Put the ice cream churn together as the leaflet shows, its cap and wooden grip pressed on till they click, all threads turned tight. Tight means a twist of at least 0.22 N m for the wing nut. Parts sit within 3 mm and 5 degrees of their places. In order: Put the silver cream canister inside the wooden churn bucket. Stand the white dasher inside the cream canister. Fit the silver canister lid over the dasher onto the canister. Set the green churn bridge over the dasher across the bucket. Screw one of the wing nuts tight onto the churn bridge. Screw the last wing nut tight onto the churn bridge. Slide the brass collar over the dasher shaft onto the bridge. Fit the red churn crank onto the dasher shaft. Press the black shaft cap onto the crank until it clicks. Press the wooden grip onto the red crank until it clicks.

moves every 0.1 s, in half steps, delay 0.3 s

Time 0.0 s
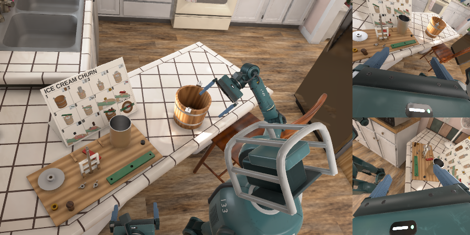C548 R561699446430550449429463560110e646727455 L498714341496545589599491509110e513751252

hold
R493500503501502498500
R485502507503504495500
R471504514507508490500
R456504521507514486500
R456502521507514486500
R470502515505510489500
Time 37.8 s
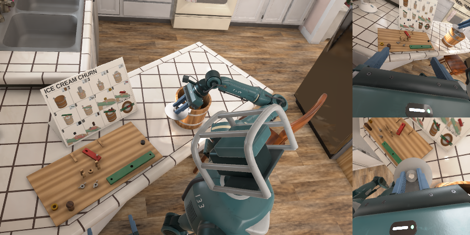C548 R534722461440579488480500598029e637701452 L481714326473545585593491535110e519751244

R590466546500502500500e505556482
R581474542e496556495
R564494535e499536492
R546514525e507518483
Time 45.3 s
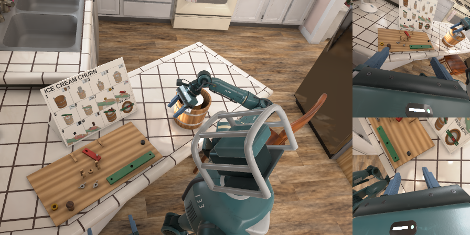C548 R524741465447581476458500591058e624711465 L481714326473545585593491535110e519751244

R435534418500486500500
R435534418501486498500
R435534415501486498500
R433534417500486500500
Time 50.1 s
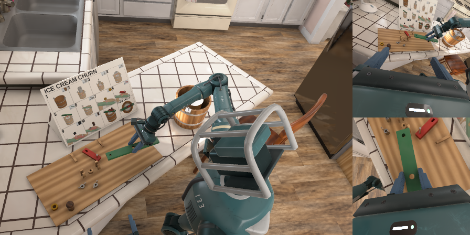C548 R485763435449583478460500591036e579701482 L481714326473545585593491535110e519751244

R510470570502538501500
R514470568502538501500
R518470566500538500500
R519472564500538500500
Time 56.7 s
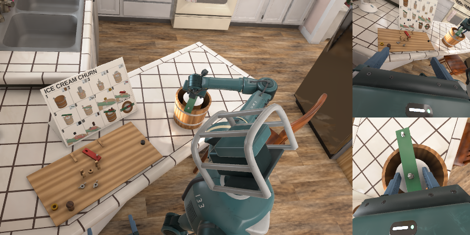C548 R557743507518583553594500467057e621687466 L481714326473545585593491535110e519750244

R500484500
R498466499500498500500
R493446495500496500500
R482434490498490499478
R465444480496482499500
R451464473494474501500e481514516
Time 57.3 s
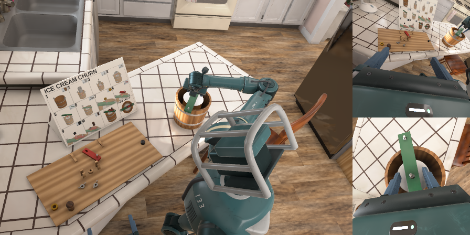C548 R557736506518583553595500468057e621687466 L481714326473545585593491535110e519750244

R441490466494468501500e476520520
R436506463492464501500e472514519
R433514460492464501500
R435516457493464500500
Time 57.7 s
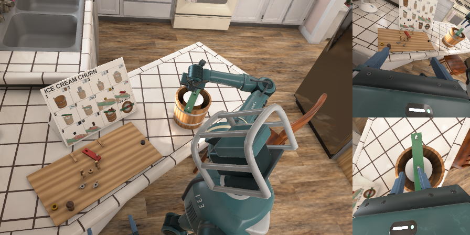C548 R547728500508585552599500486035e618689469 L481714326473545585593491535110e519750244

R436518455493462500500
R438518457493462500500
R439516455491462499500
R439516455492464497500
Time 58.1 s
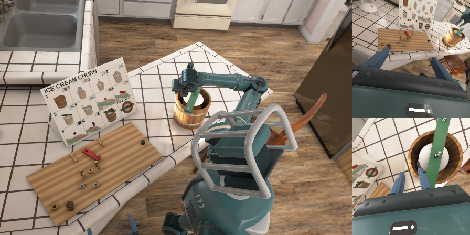C548 R533731491494588548599500513035e611691473 L481714326473545585593491535110e519750244

R440516453494464498500
R443516453494462498500
R445516452492462497500
R445518452492464497500
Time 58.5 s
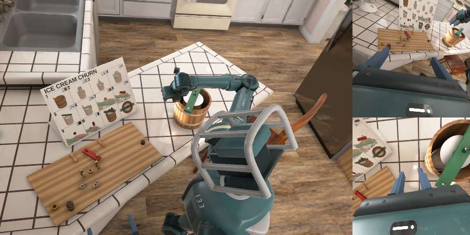C548 R520735482483590540592499540035e601694478 L481714326473545585593491535110e519750244

R445518452493464495500
R447516451493464495500
R449514450493464495500
R449516450495462494500
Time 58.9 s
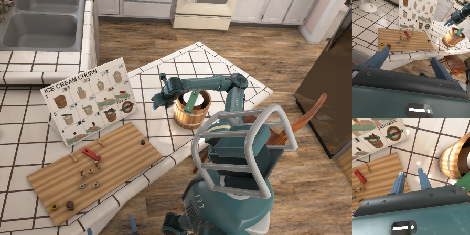C548 R508738471476593530577499564035e591698481 L481714326473545585593491535110e519750244

R451516451496462495500
R452516450496464495500
R453516448495464494500e438516498
R454516446495462494500
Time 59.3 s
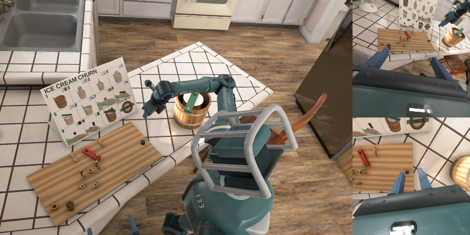C548 R497742460474595519556499583035e578703482 L481714326473545585593491535110e519750244

R456514448497462493500
R459516447497464493500
R459516447497464493500
R459516447499464494500
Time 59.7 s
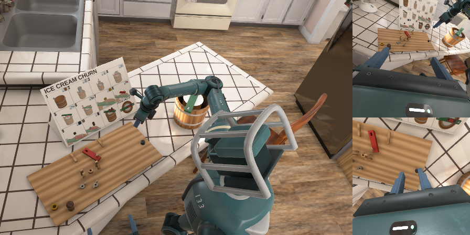C548 R487745449475596509531500595035e564707481 L481714326473545585593491535110e519751244

R460516445499462494500
R462516447500464493500
R464516446500464493500
R464516446500464493500
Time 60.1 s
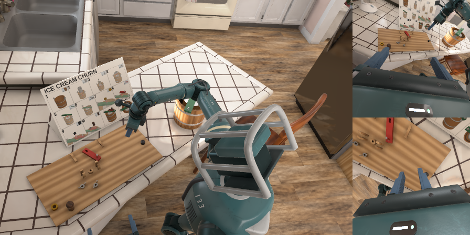C548 R478749437479598501504500600035e551711477 L481714326473545585593491535110e519751244

R464514446500462493500
R466514444502462494500
R467516446502464494500
R467516446502464494500
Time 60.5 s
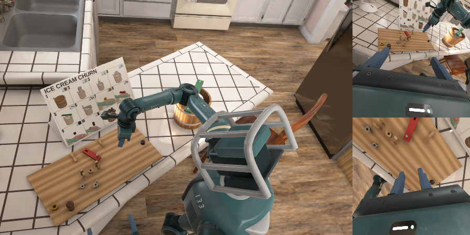C548 R471752425485599496477500597035e538713471 L481714326473545585593491535110e519751244

R468516444503464495500
R470516442503464495500
R470514445503464495500
R470514445505462493500
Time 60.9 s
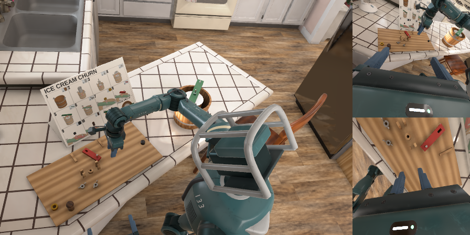C548 R464756413492600495451500587035e526715462 L481714326473545585593491535110e519751244

R471514443506462495500
R473516445505464496500
R477516450504470498500
R481518457504474498500
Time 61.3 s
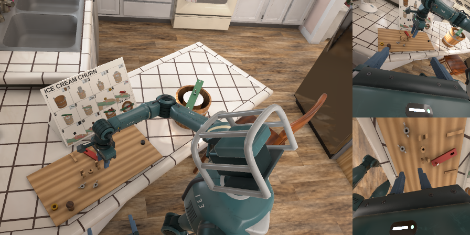C548 R457759401498600497429500570035e515715450 L481714326473545585593491535110e519751244

R487526469504480498500
R492536480501486498500
R494540491
R497534498
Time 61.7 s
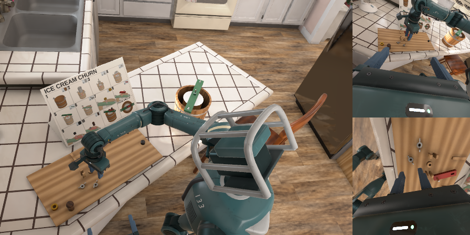C548 R453763391500600500416500554035e509715441 L481714326473545585593491535110e519750244

R500526500
R501518498
R500510500
hold
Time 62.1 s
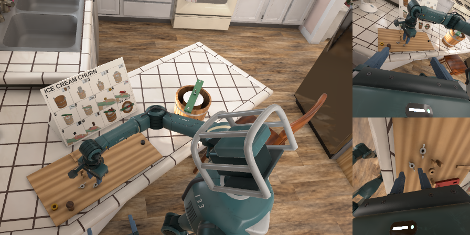C548 R452771390501600500414501552035e509719439 L481714326473545585593491535110e519751244

hold
hold
R500500500500496500500
R500502500500490500500
R499506502502482501500
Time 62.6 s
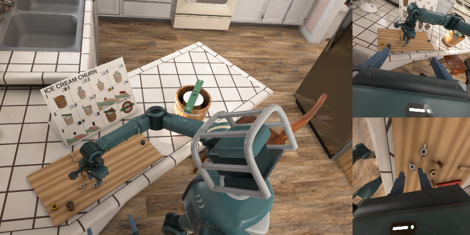C548 R452772390501600500415501552035e509719439 L481714326473545585593491535110e519751244

R497508500502478501500
R497508500500476500500
R498508503500476500500
R498508503500480500500
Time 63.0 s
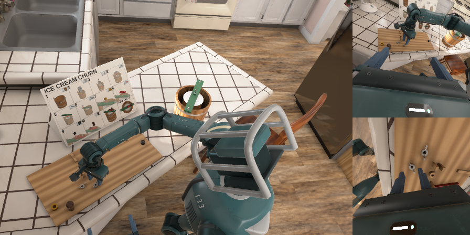C548 R452773390500600501409500542035e509719439 L481714326473545585593491535110e519751244

R499510502500484500500
R500520500500490500500
R500532500
R500534500
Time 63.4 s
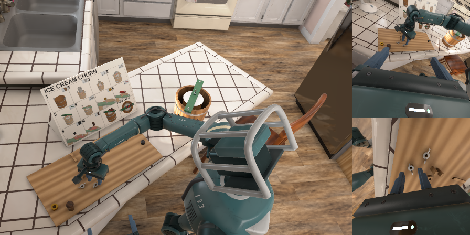C548 R452775391500600501404500527035e509719439 L481714326473545585593491535110e519751244

R500530500
R500522500
R500516500
R500508500
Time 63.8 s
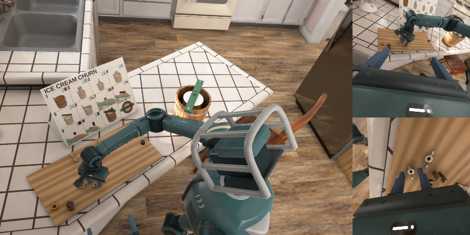C548 R452781391500600501403500526035e509722438 L481714326473545585593491535110e519751244

hold
hold
R500500500500498500465
hold
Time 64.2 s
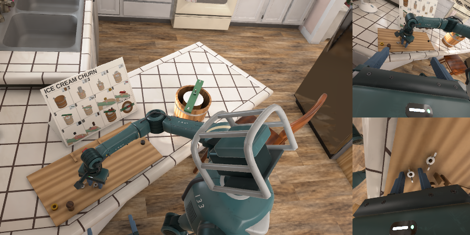C548 R452784391500600501403500526035e510723438 L481714326473545585593491535110e519751244

hold
hold
hold
hold
hold
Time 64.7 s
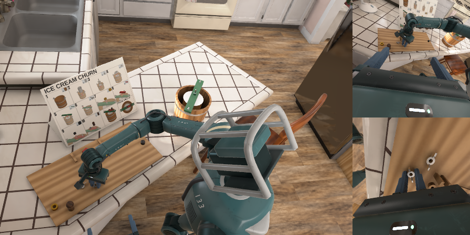C548 R452784391500600501403500525017e510723438 L481714326473545585593491535110e519751244

hold
R500484500
R502468501499502502500
R512448511497502500500
R527436524494502501500
R547440540489504502500
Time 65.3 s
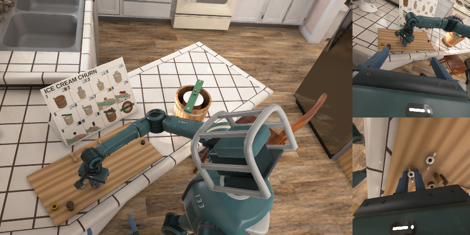C548 R452780391499600500403499525017e510722439 L481714326473545585593491535110e519751244

R566452556486504502500
R576460565486506502500
R578462566489506502500
R578462566490506500500
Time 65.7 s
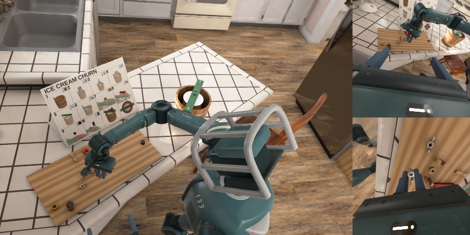C548 R461768399497600494404499528017e518718453 L481714326473545585593491535110e519751244

R577460568490504500500
R579462569492504501500
R579462569494506501500
R579462569496506499500
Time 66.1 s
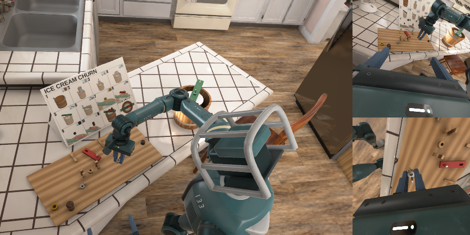C548 R478759414494599486405499532017e537715470 L481714326473545585593491535110e519751244

R579462569496506499500
R579462569498506499500
R577460571
R577460571501504498500
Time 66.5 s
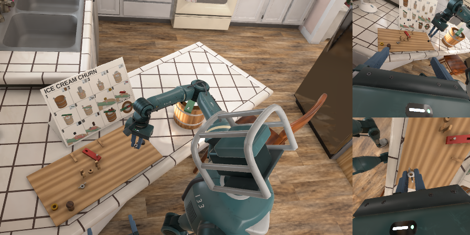C548 R494751429492598482407499536017e560709480 L481714326473545585593491535110e519751244

R579462572502506497500
R579462572504506498500
R579460572505506496500
R579460572508506496500
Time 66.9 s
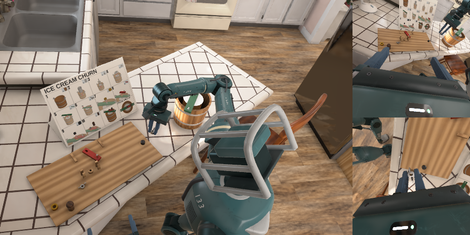C548 R511742444492598484408499539017e584701482 L481714326473545585593491535110e519751244

R578462574509506494500e581480471
R578462574509506494500e573486468
R577462571510506492500e566488468
R574466566512506494500e553490469
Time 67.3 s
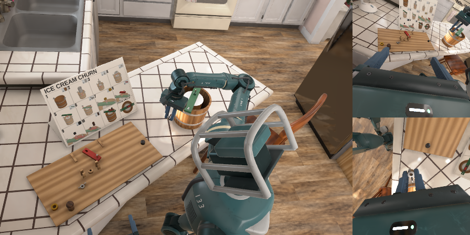C548 R528734460494599489410499543017e605694476 L481714326473545585593491535110e519751244

R564472559512504494500e548484470
R548492546509504494500e537474472
R534514531508502496500
R518526520
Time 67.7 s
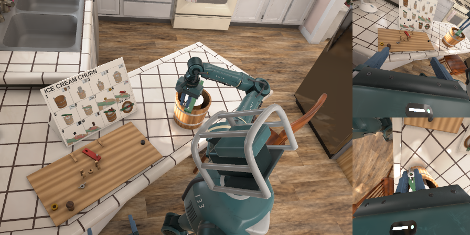C548 R544726474497600497412499547017e618691469 L481714326473545585593491535110e519751244

R507530507501500498500
R502524501
R500516500
R500510500
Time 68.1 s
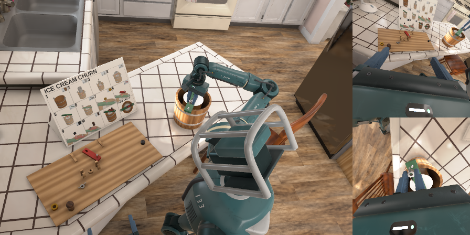C548 R549731478499600500412500548017e622688466 L481714326473545585593491535110e519751244

R500506500
hold
hold
R496510499502500501500
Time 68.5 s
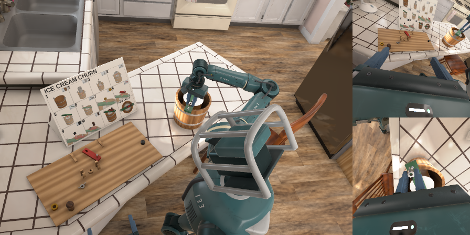C548 R549733479500600500412500548017e622688466 L481714326473545585593491535110e519751244

R496518499503500500500
R496520499
R497518500
R498516499
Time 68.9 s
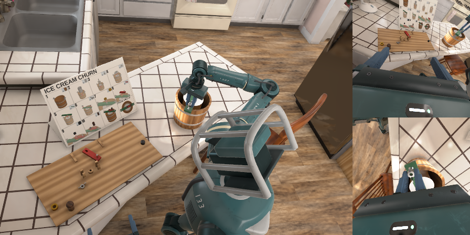C548 R548735478500600501412499548017e622688466 L481714326473545585593491535110e519751244

R500512500
R500506500
hold
hold
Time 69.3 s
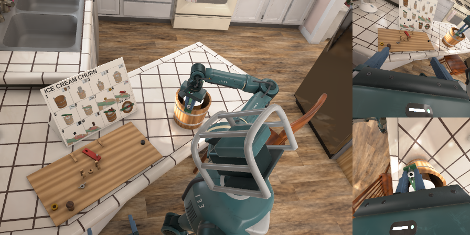C548 R548739478500600501412499548017e622688466 L481714326473545585593491535110e519750244

R500500503
R502496504
R502500504
R500506503
hold
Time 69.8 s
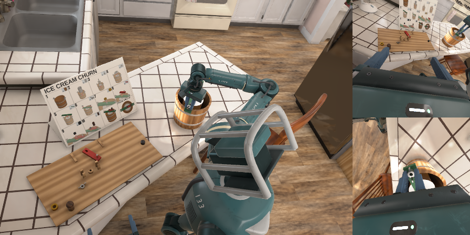C548 R548738479500600501412500548017e622688466 L481714326473545585593491535110e519751244

hold
R500502500502536501500
R500502500502574501500
R498502499502594501500e500498500
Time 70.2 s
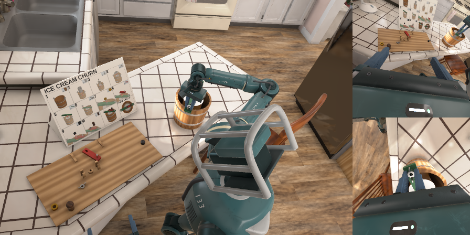C548 R548739479500600501412500548017e622688466 L481714326473545585593491535110e519751244

R497502500500600503500
R497502500500602503500
R497502500500604503500
R499502502500604503500e500492497
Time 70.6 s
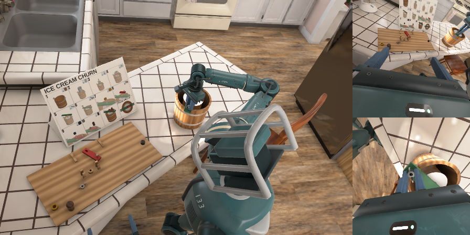C548 R548739479500600501457499590017e622687465 L481714326473545585593491535110e519750244

R499502502500604503500
R498502503502604501500
R498502503502604501500e498490499
R498502503502604501500
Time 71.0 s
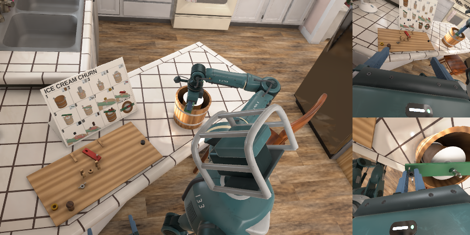C548 R548739479500600501532499595017e622684465 L481714326473545585593491535110e519750244

R498502503502604501500
R498502503502604501500e500490497
R499502504502604501500
R499502504502604501500
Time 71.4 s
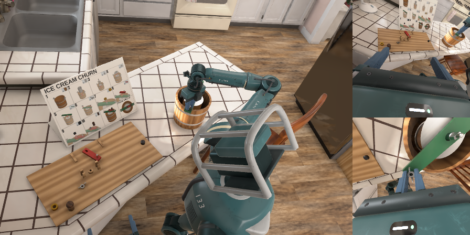C548 R548739479500600501589499546017e622681464 L481714326473545585593491535110e519750244

R499502504502600501500
R499502504502576501500e502492497
R500502503502548501523
R500502503502524501500
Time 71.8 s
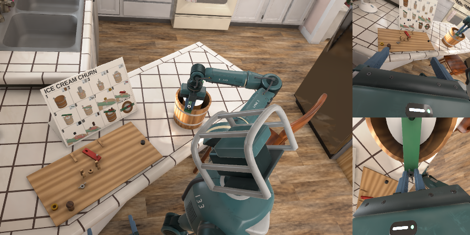C548 R548739479500600501596500473017e621678464 L481714326473545585593491535110e519750244

hold
hold
hold
R500500500500500500500
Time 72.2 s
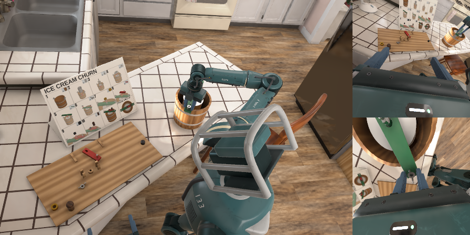C548 R548739479500600501588501452036e621678463 L481714326473545585593491535110e519751244

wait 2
R488500486500488500500
R476500476500476500500
R466502479500472500500
R465502488500472500500
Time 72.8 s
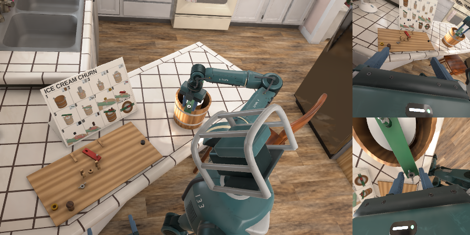C548 R547739478500600501589501455040e621678464 L481714326473545585593491535110e519750244

R465500498500472500500
R468500507500472500500
R476500517500470500500
R487500525500470500500
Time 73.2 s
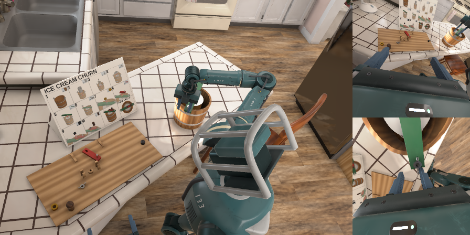C548 R540740475500600501597500475040e615681469 L481714326473545585593491535110e519750244

R495500531500472500500
R500500532500472500500
R509500528500472500500
R520500521500472500500e516500491
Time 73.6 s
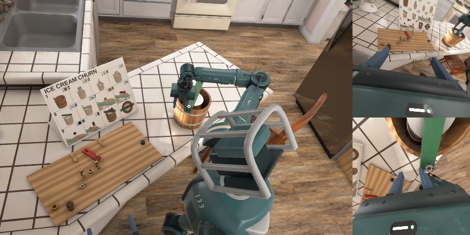C548 R537740479500600501600500496040e611683471 L481714326473545585593491535110e519750244

R528498512502472501500e525498486
R535500502500472500500
R534502490501472498500
R530500477500472500500
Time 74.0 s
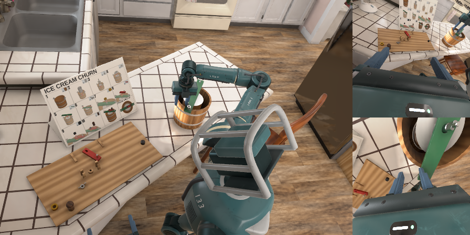C548 R540739484500600501598500517040e614683470 L480714326473545585593491535110e519750244

R526500467500470500500
R522500462500470500500
R514502459500472497500
R506502460498472499500
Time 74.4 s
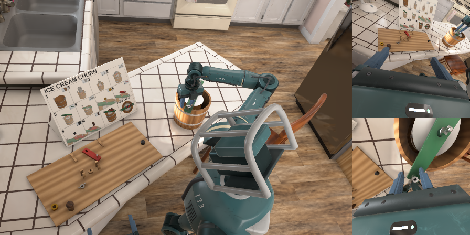C548 R546740480499600502592500538040e620681465 L480714326473545585593491535110e519750244

R492500465500472500500
R482500470500472500500
R474500477500472500500
R472500488498472499500
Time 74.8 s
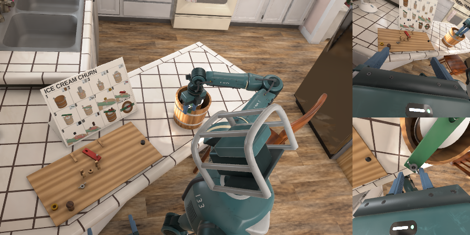C548 R548740472500600502582499557040e623680463 L481714326473545585593491535110e519750244

R472500502498472499500
R474500516500472500500
R476500520500472500500e477518518
R480500522500470500500
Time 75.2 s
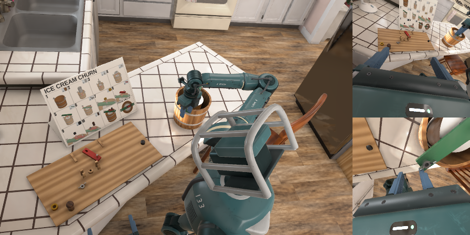C548 R542740469500600501568499573040e617683468 L481714326473545585593491535110e519750244

R492502526500470500500
R507500529502472501500
R518500530502472501500
R525500527500472500500
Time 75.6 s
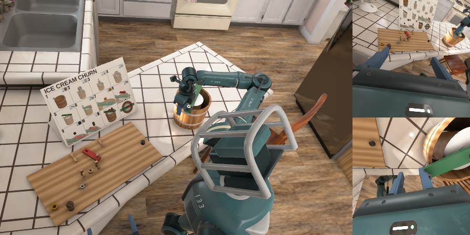C548 R539740474500600501551499586040e614685471 L480714326473545585593491535110e519750244

R534500514500472500500
R542500500500472500500
R543500491500472500500
R541500490501472498500
